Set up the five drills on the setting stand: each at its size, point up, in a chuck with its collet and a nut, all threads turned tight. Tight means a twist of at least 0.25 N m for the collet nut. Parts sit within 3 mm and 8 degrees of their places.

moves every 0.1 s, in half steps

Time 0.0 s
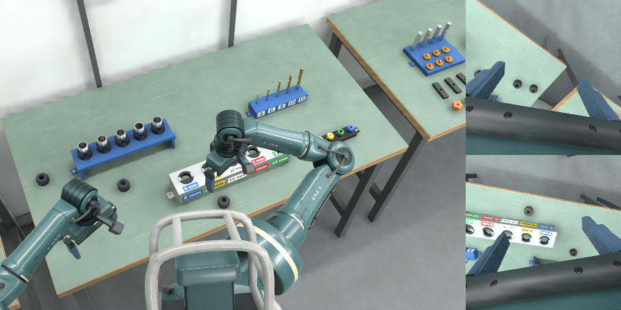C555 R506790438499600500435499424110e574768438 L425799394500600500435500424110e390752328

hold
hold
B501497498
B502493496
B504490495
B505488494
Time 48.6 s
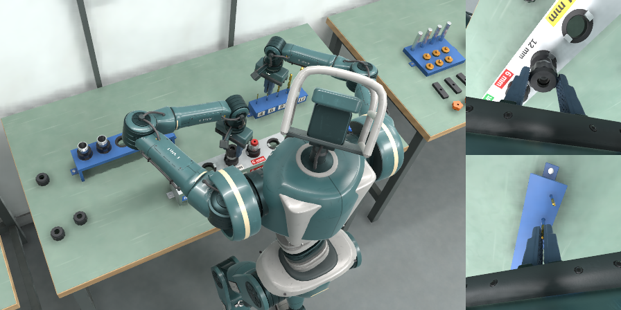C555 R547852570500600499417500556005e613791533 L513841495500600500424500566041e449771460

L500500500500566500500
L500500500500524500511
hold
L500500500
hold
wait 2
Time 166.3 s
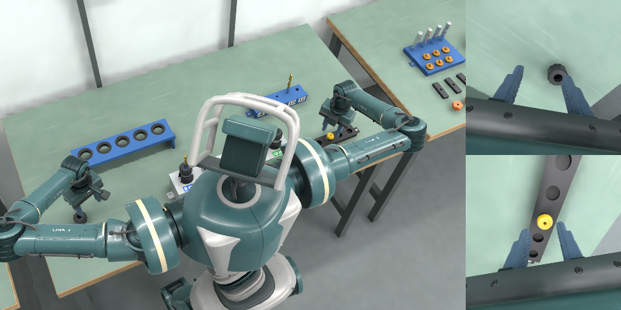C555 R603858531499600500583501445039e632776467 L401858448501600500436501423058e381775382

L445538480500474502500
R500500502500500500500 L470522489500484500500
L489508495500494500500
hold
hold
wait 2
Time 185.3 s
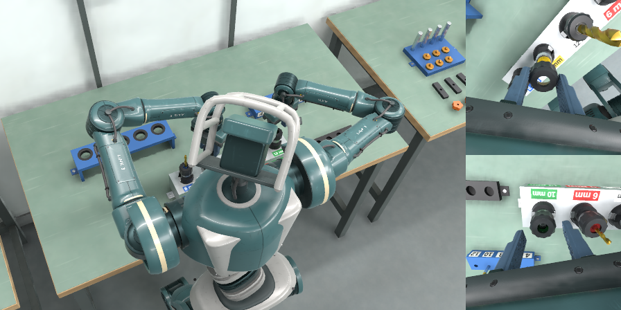C555 R550835513500600501425500434056e621779485 L495828485499600501584501445040e430756454

R500526500 L500554498
R500518500500498500476 L502562498
R500512500 L500548500
R500506500500500500500 L500526500
R500502500
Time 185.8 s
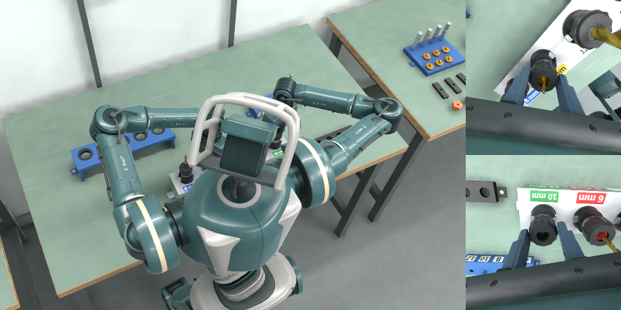C555 R550840513500600500425500434041e620780485 L495840485499600501583501445040e431762456

L500504500
hold
hold
L500504500500500500500
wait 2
R500502500500544500500 L500504500500544500500
R500502500500588500500 L500504500500588500500
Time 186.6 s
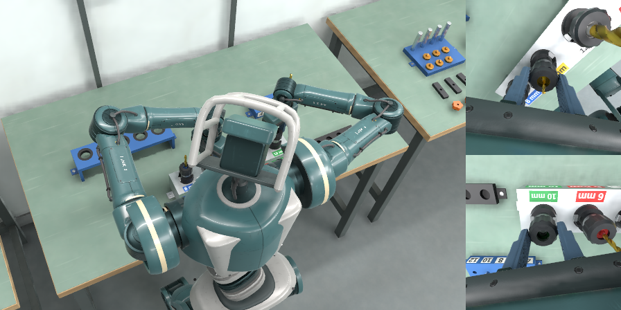C555 R550840513500600501418500443041e620780485 L495840485499600501577501436040e430763456

R500502500500606500500 L500504500500606500500
R500502500500606502500 L500504500500608500500
R500502498500606502500 L500504500500608500500
R498502498500606500500 L500504498500608500500
R498502500500606500500e502494502 L500504498500608500500
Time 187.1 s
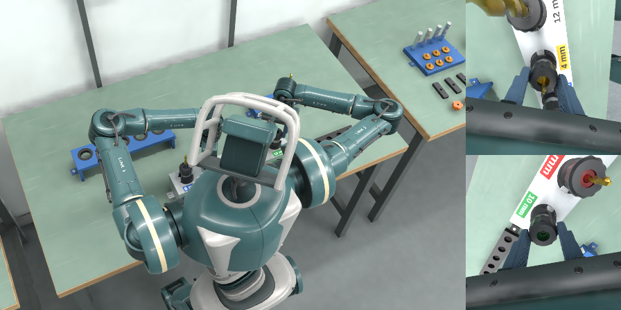C555 R551840513500600500407500536041e620780485 L495841486500600501489501401040e429766456

R498502500500608502500 L500504498500608500500e500504500
R498502500500608502500 L500504498500608500500
R498502500500606502500 L502504498500610500500
R498502500500606500500 L500504498498610500500
R498502500500606500500 L500504498498608500500
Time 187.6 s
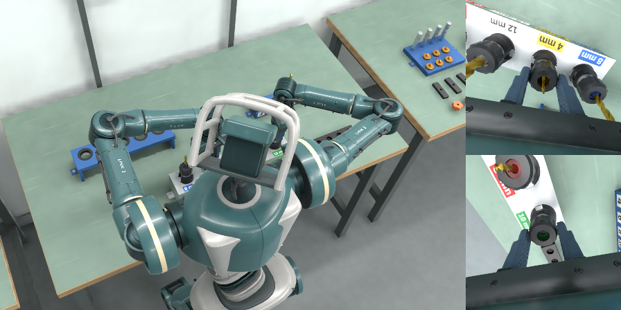C555 R551840513500600500479500598041e620780485 L495841486500600501411500454040e429768456

R498502502502606500500 L500504498500608502500
R498502502502608500500 L500504498500608502500
R500502502500608502500 L500504498500608500500
R500502502502606502500 L500504498498608500500
R500502502502606500500e500494500 L500504498500608502500e500500500
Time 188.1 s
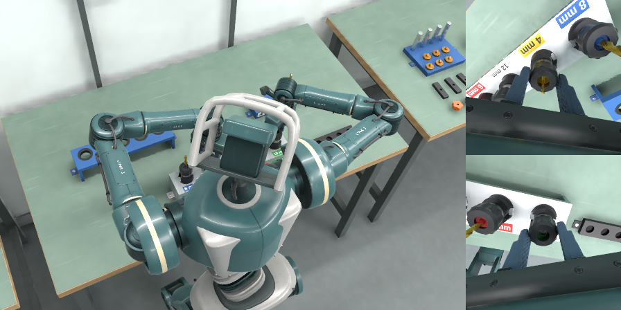C555 R550840512499600500569500572041e621781485 L495841486500600501413500549040e428770456

R500502502500606500500 L498504498500602502500
R499502504500608500500 L498504498500566502500
R499502504500608500500 L498504498500524502512
R499502504500606500500
R500502502500606500500
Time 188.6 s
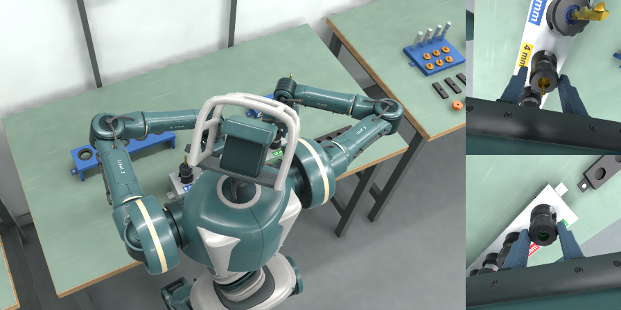C555 R550840512499600500598501482041e621780485 L495841485499600500445499584051e428770456

R502502502500608500500
R502502502500608500500 L500500502500494500500
R502502502500606500500 L500500500500454500500
R502502502500606500500 L500500500500412500500
R502502502500606500500e500494502 L500500500500392500500
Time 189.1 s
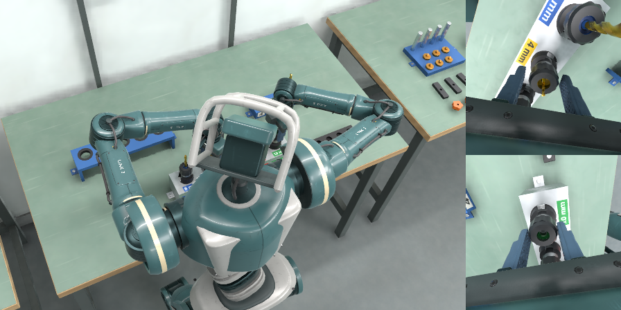C555 R550840513499600500539500408041e621781485 L495841485499600500421499562052e428770456

R502502502500600500500 L500500502500388500500
R502502502500564500500 L500500500500388500500
R502502500500524500511 L502500500500388500500e504490501
L502500500500388500500
L500498500500394500500
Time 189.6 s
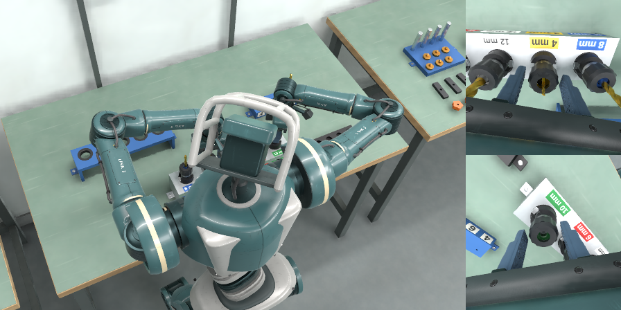C555 R550840513499600500492500400052e621780485 L495841486499600500407499464052e429768456

L500498500500434500500
L500500500500476500500
hold
hold
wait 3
L498500500
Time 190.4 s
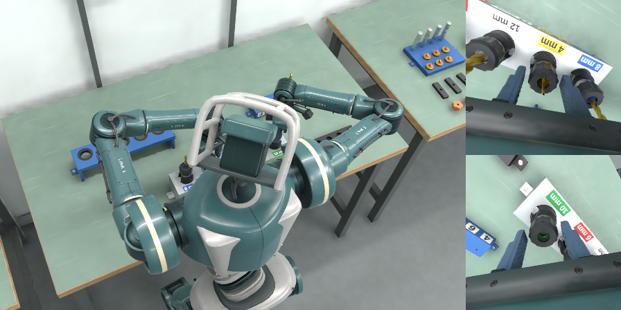C555 R550840513499600500493500400052e621780485 L495841485499600500421499438052e429768456

hold
hold
hold
R500500500500454500500 L500500500500454500500
R500500500500408498500 L500500500502406500500
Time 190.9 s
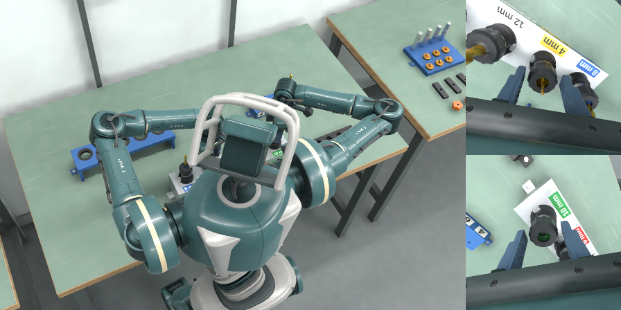C555 R550840513499600500515500401052e621780485 L495841485499600500437500422052e429768456

R500500500500390498500 L500500500502388500500e500484498
R500500500500388500500 L500500500500388500500
R500500500500386500500 L500500498500388500500
R500500500500388500500 L500498500500388500500
R500500500500388500500 L500498500500388500500
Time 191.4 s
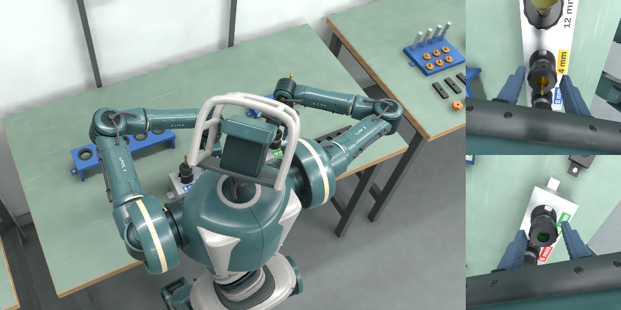C555 R550840513500600500593500463052e621781485 L495841485499600500535501406052e430765456

R500500500500388500500 L500500500500386500500
R500500500500388500500 L500500500500386500500
R500500500500386500500e500494500 L500500500502388500500e506482499
R500500500500386500500 L500500500502388500500
R500500500500388500500 L500498500500388500500
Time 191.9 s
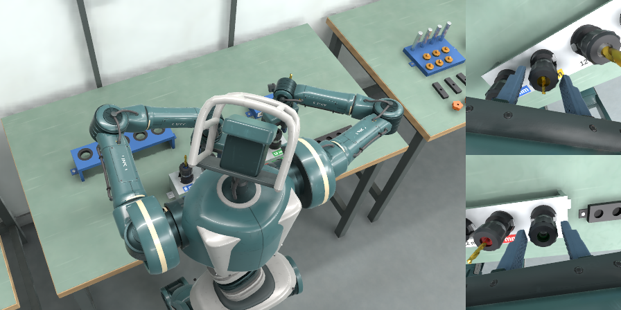C555 R550840513500600500579500562052e621780485 L495841485499600501599501483052e431762456

R500500500500388500500 L500500500500388500500
R500500502500388500500 L500500500500388500500
R500500500500388500500 L500500500500388500500e509478498
R500500500500388500500 L500498500500388500500
R500500500500388500500 L500498500500388500500
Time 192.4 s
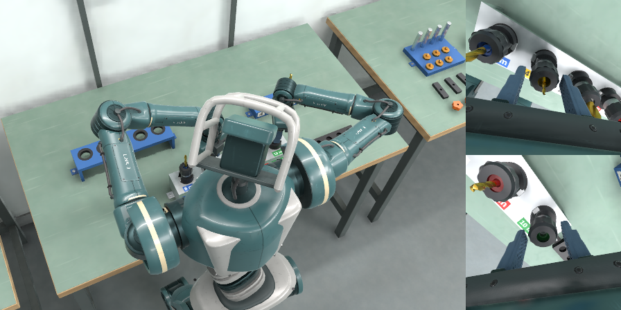C555 R550840513500600500487500599052e620780485 L495840485499600500564500577052e433757456

R500500500500388500500 L500500500500388500500
R500500500500388500500e500492502 L500500500500388500500
R500500500500386500500 L500498500500394500480
R500500500500386500500 L500500500500432500500
R500500500500388500500
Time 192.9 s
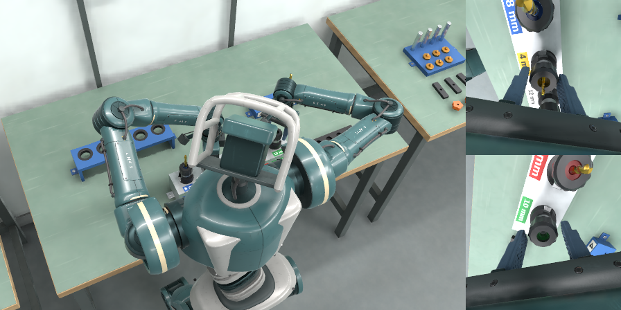C555 R550840513500600500408500539052e620780485 L495840486500600501488499599040e435753455

R500500500500388500500
R500500500500388500500 L500500498500508502500
R500500500500388500500 L500500498500546502500
R500500500500388500500 L500500498500590500500
R500500500500388500500 L498500498498610500490
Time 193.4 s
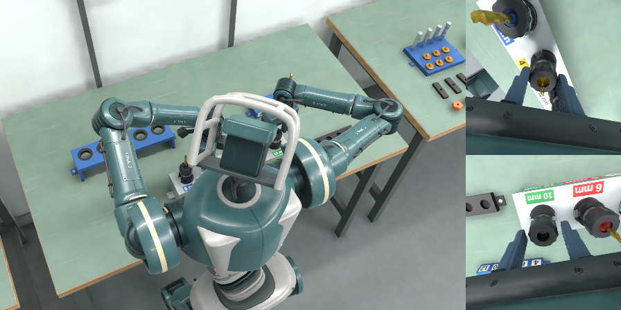C555 R550840513499600500420500440052e621780485 L495840486499600501531499595040e434755455

R500500500500394500480 L500500498498612500500
R502500500500434498500 L500500498500612500500
R500500500500476498500 L500500498500606500500
R500500500500496500500 L500500498498568500500
L500500498498526500500
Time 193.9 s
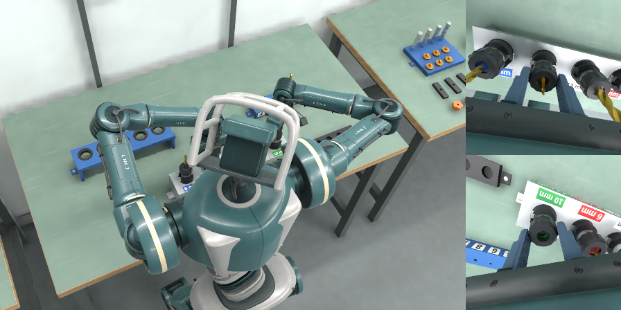C555 R550840513500600500450500414041e620780485 L495840486500600501590500543040e432759456

hold
hold
R500500498500546500500e500492502 L500500498500546502500
R500500498500592500500 L500500498500592500500
R500500500500612500500 L500500498500612500500
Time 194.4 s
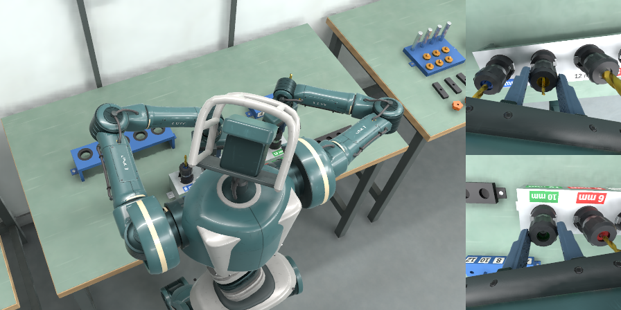C555 R550840513500600500418500443041e620779485 L495840486500600501600500501040e431761456

R500500500500612500500 L500500498500614500500
R500500500500612500500 L500500498500614500500
R500500500500614500500 L500500498498612500500
R500500500500614500500 L500500498498612500500
R498500500500612500500 L500500498500614500500e496504499
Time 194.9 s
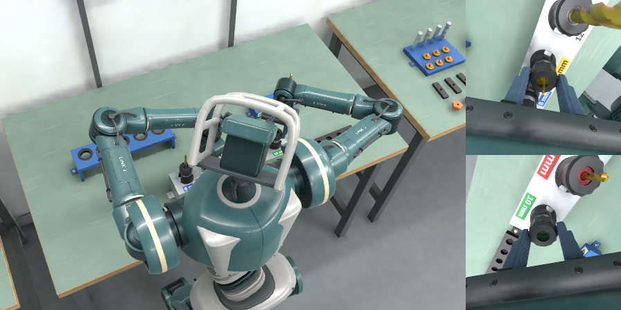C555 R551840513500600500409500542041e621780485 L495841485500600501552501414040e430765456

R498500500500612500500 L500500498500614500500
R498500500500612500500 L500500498500612500500
R498500500500612500500 L500500500498612500500
R498500500500614500500e502496500 L500500500498614500500
R498500500502614500500 L500500500500612500500
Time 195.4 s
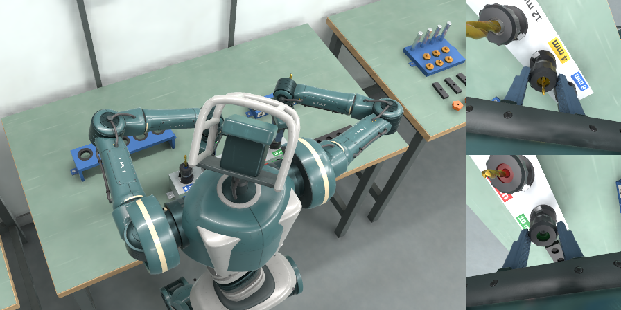C555 R551840513500600500490500600041e620780485 L495841485500600501452500412040e429767456

R498500500502612502500 L500500498500612500500
R498500502500612502500 L500500500500612500500
R498500502500614500500 L500500500500614500500
R498500502500612500500 L500500500500614500500
R498500502502612500500 L500500500500612500500
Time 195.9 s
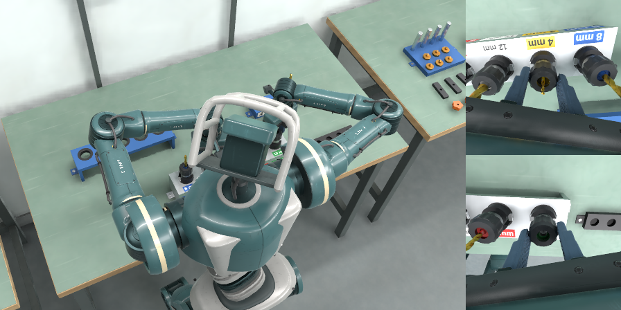C555 R550840513500600500581500559041e620781485 L495841485500600501400500497040e428769456

R500500502502614500500e502494500 L502500500500612500500
R500500502502614500500 L502500500500612500500
R500500502502612502500 L502500500500612500500e502498500
R500500502502612500500 L502500500500606500500
R500500502500612500500 L502500498500568500500
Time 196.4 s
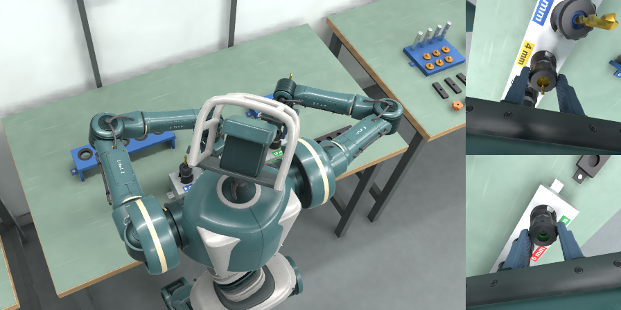C555 R550840513500600500592500460041e621780485 L495841485499600501442499581040e428770456

R500500502500612500500 L502500498500526500512
R500500502500614500500
R500500502502614500500
R502500502500612500500
R502500502500604500500 L498500502500492500500
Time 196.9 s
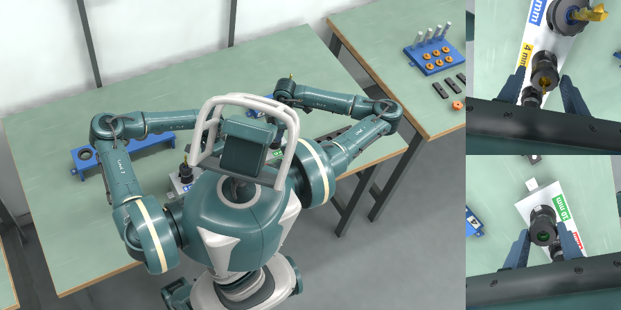C555 R550841513500600500513500401041e620781485 L495841485499600501446499584052e428770456

R502500500502568500500 L498500502500452500500
R500500500502526500512 L500500500500410500500
L500500500500392500500
R500500500 L500500500500396500500
L500500500500434500500
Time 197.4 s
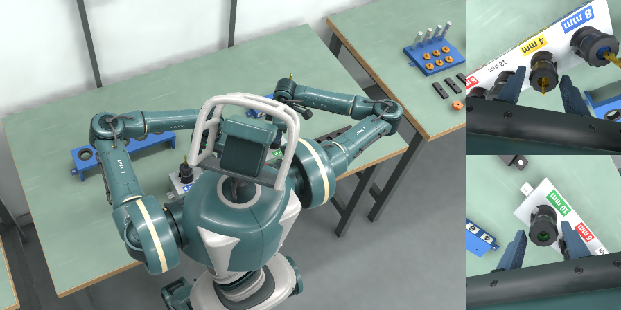C555 R550841513500600501492501400053e621781485 L495841485499600500402499521052e428770456

L500500500500476500500
hold
hold
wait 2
R500500500500454500500e500492502 L500500500500454500500
R500500500500408500500 L500500500500406500500
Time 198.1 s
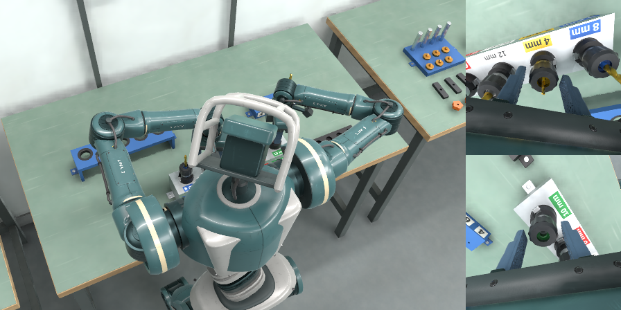C555 R550841513500600501515501401053e621780485 L495841485499600500400499494052e428769456

R500500500500390500500 L500500500500388500500e504490501
R500500500500388500500 L500500500500388500500
R500500500500386500500 L500500500500388500500
R500500500500388500500 L500500500500388500500
R500500500500388498500 L500500500502388500500
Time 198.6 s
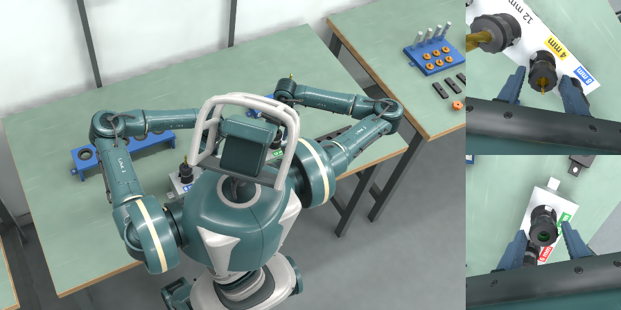C555 R550840513499600500593501462053e621780485 L495841485499600500455500411052e429768456

R500500500500388500500 L500500500502388500500e500484498
R500500500500386500500 L500500500500388500500
R500500500500388500500 L502500500500388498500
R500500500500388500500 L500500500500388500500
R500500500500388500500 L500500500500386500500
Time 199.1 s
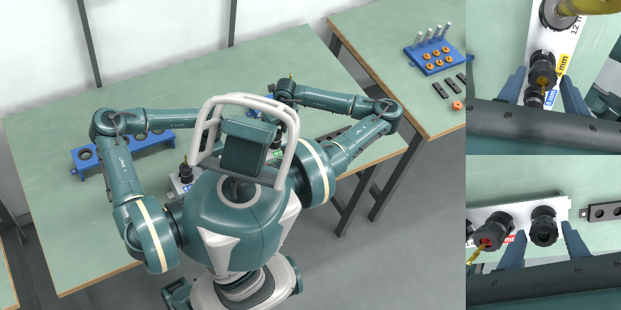C555 R550840513500600500579500561053e620781485 L495841485499600500554501416052e430765456

R502500500500388500500 L500500500500386500500
R500500500500386500500 L500500500500388500500e506482499
R500500500500386500500 L500500500500388500500
R500500500500388500500e502494500 L500498500502388500500
R500500500500388500500 L500500500500388500500
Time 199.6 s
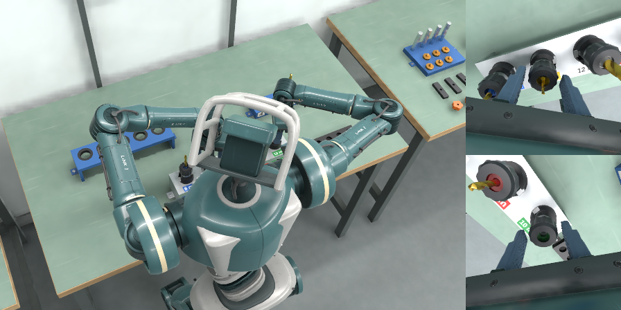C555 R550841513500600500487500599053e620780485 L495841485499600501600501504052e431761456

R500500500500388500500 L500500500500388500500
R500500500500388500500 L500500500500388500500
R500500500500388500500 L500500498500388500500
R500500500500388500500 L500500500500388500500
R500500500500388500500 L500500500500388500500
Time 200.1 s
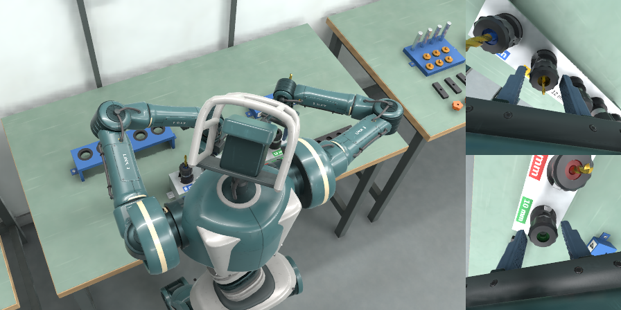C555 R550841513500600500408500539053e621780485 L495841485500600501547500588052e433758456

R500500500500388500500 L500500500500386500500
R500500500500386500500e500492502 L498500500500394500500
R500500500500386500500 L500500500500434500500
R500500502500388500500 L500500500498476500500
R500500500500388500500
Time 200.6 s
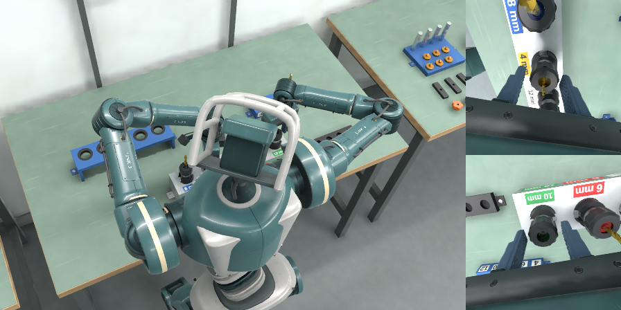C555 R550841513499600500420500440053e621780485 L495841485500600500488500599052e434755456

R500500500500396500500 L500500500500500500500
R500500500500434498500
R500500500500476498500
R500500500500496500500
R500500500500500500479 L500500500500500500480
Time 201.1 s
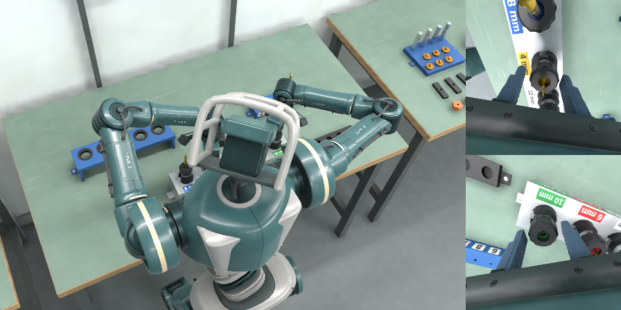C555 R550840513500600500450500414053e620780485 L495841485500600500488500599052e434755456

hold
hold
hold
hold
hold
R500500500500546500500 L500500498500546500500
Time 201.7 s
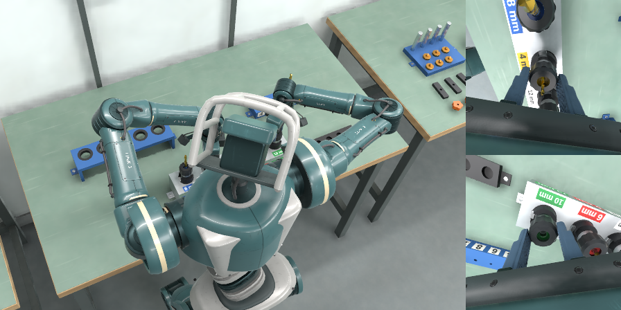C555 R550841513500600500450500414040e620780485 L495841485500600500488500599040e434755456

R500500500500592500500 L500500498500594500500
R500500500500612500500 L500500500500612500500
R500500500500612500500 L500500500500614500500
R500500500500612500500 L500500500500614500500
R500500500500614500500e500494500 L500500500500612500500e498512502
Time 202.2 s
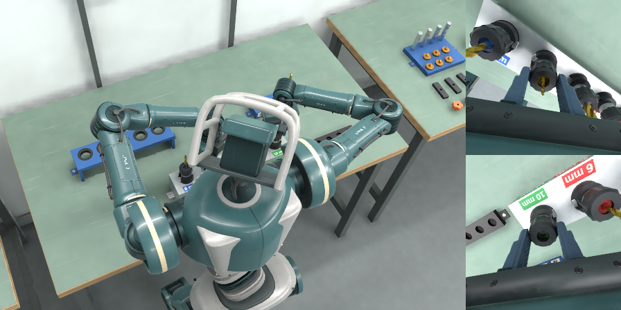C555 R550841513500600500400500491040e620781485 L495841485499600500574500567040e432759456

R500500500500614500500 L500500500500612500500
R500500500502612500500 L500500498500612500500
R498500500502612500500 L500500498500612500500
R498500500500612500500 L500500498498614500500
R498500500500612500500 L500500498498614500500
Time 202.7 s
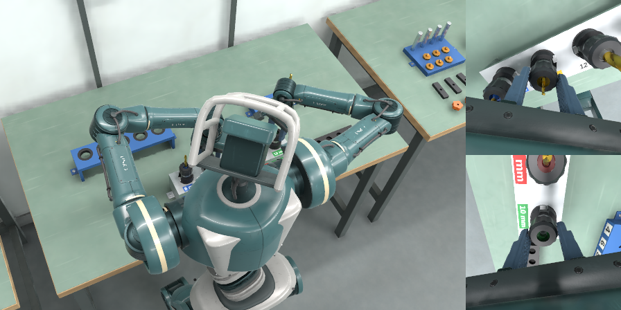C555 R551841513500600500442500581040e620780485 L495841485499600501595501470040e430763456

R498500500502612500500 L502500500498612500500
R498500500502614500500 L502500500500612500500
R498500500502614502500 L502500498500612498500
R500500502502612502500e502494498 L500500498498614498500e496504499
R498500502500612500500 L500500498498614500500
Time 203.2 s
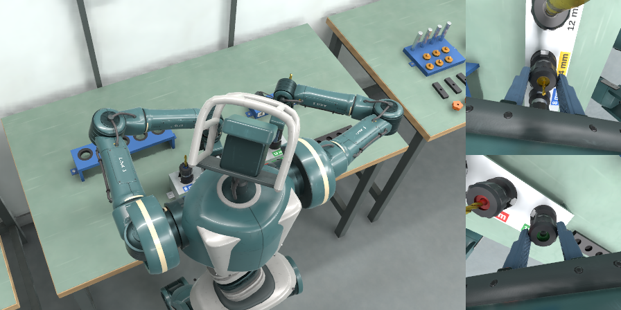C555 R551841513500600500541500591040e621780485 L495841486499600501523501403040e429766456

R498500502500614500500 L500500498498612500500
R500500502502612500500 L500500498498612500500
R500500502502612500500 L500500498498614500500
R500500502502612500500 L500500498498614500500
R500500502500614500500 L500500498498612500500
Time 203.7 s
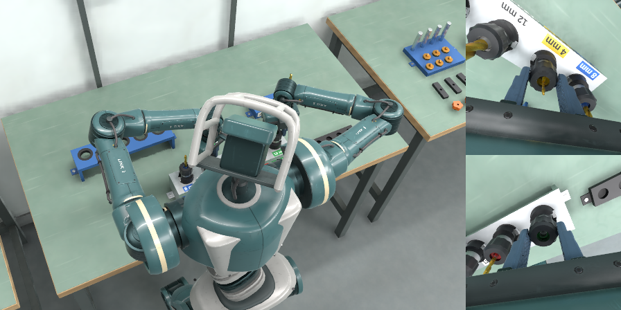C555 R550841513499600500599501511040e621781485 L495841486500600501427500432040e428768456

R500500502500614500500 L500500498500612500500
R500500502500612500500 L500500498500612500500
R500500502502612500500e500492502 L500500498500612502500
R500500502500614500500 L500500498498614502500
R500500502500614500500 L500500498498614500500
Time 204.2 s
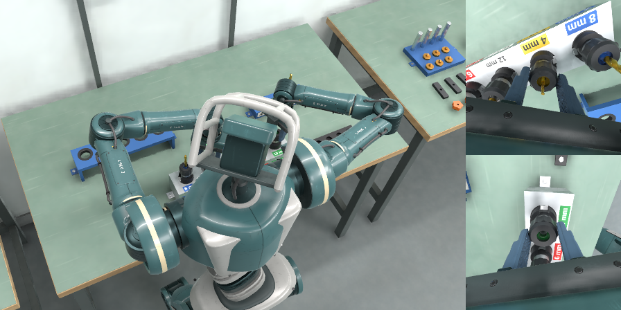C555 R550841513499600500559500420040e621780485 L495841485499600501404499528040e428770456

R500500502500612500500 L500500498500612500500e500500500
R500500500500604500500 L500500498500604500500
R500500500500566500500 L500500498500566500500
R500500500500526500512 L500500498500526500512
hold
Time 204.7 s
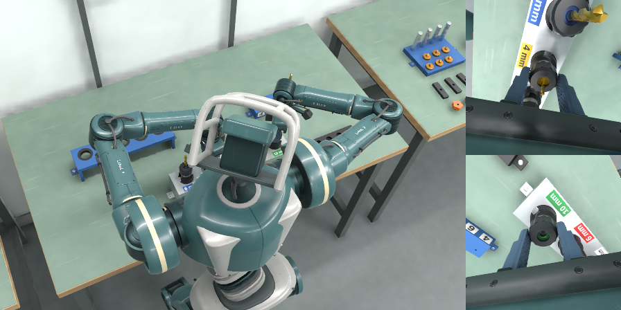C555 R550841513500600500492500400044e620780485 L495841485499600501446499584044e428771456

hold
L500500502
hold
hold
hold
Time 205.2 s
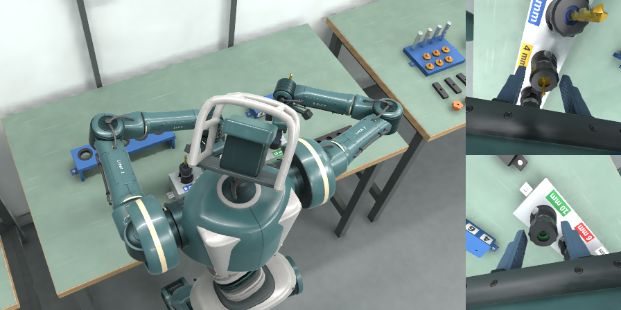C555 R550841513500600500492500400052e620780485 L495841485499600501446499584052e428771456

R500500500500456500500 L500500500500454500500
R500500500500412500500 L500500500500406500500
R500500500500394500500 L500500500500388500500
R500500500500394500500 L500500500500388500500e504490501
R500500500500394500500 L500500500500388500500
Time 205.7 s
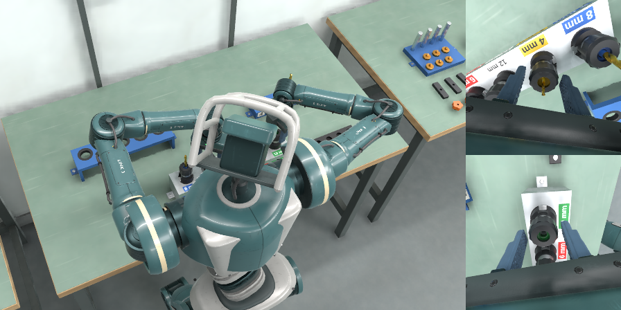C555 R550841513500600500566500425052e621781485 L495841485499600501401499515052e428770456

R500500500502392500500 L500500500500388500500
R500500500502392500500 L500500500500388498500
R500500500500394500500 L500500500500388498500
R500500500500394500500 L500500500500388500500
R500500500500394500500 L500500500500386500500e506490501
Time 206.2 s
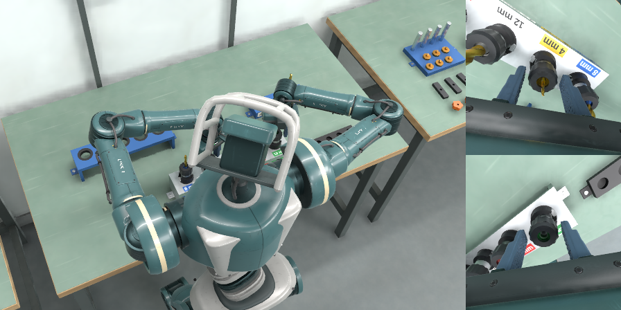C555 R550841513499600500599501514052e621781485 L495841485500600500437500422052e429768456

R500500500500394500500 L500500500500386500500
R500500500500392500500e500494502 L500500500500388500500
R500500500500392500500 L500500500500388500500
R500500500500394500500 L500500500500388500500
R500500500500394500500 L500500500500388500500e502484498
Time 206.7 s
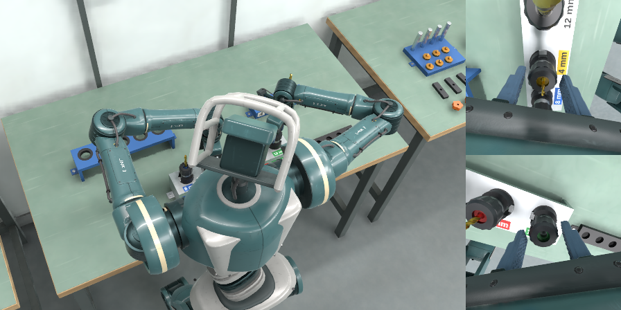C555 R550841513499600500542500591052e621780485 L495841485500600500535500406052e429766456

R500500502500400500480 L500500500500388500500
R500500500500438500500 L500500500500388500500
R500500500500478500500 L500500500500394500500
L500500500502434500500
L500500500500476500500
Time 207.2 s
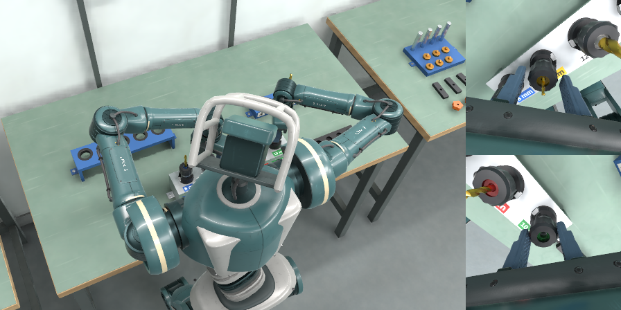C555 R550841513499600500506500600040e620780485 L495841485499600501592501461052e430763456

L500500500500496500500
hold
hold
hold
R500500500500540500500 L500500500500454500500
R500500500500580500500 L500500500500408500500
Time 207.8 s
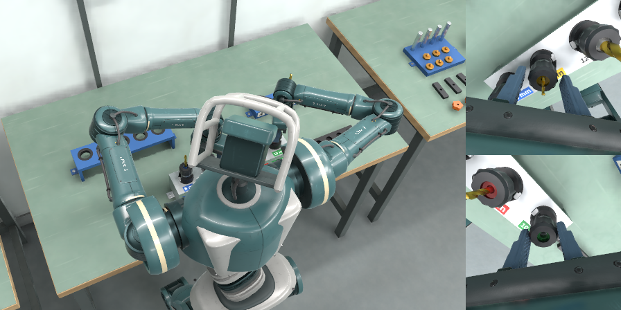C555 R550841513499600500517500599040e621781485 L495841485499600501597501474052e430763456

R500500500500596500500 L500500500500390500500
R500500500500596500500 L500500500500388500500
R500500500500596500500e502492500 L500500500500386500500
R500500500500596500500 L500500500500388500500
R500500500500596500500 L500500500500388500500e512482501
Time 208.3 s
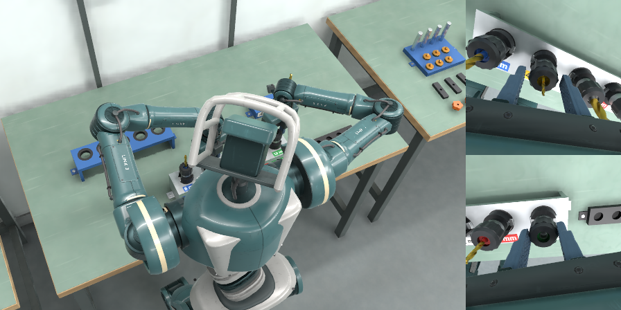C555 R550841513499600500587501549040e621780485 L495841485499600501572500570052e432760456

R500500500500598500500 L500500498500388500500
R500500500500598500500 L500500500500388500500
R500500500500596500500 L498500500500394500480
R500500500500596500500 L500500500500432500500
R500500500500596500500
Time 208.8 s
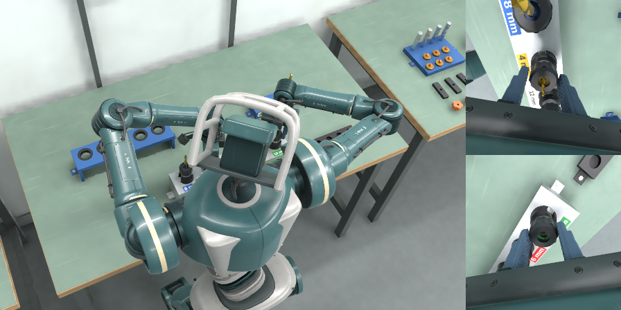C555 R550841513499600500593501463040e621780485 L495841485499600501489499599041e434755456

R498500500500598500500
R498500500500592500500
R498500500500556500500
R498500500500520500500
hold
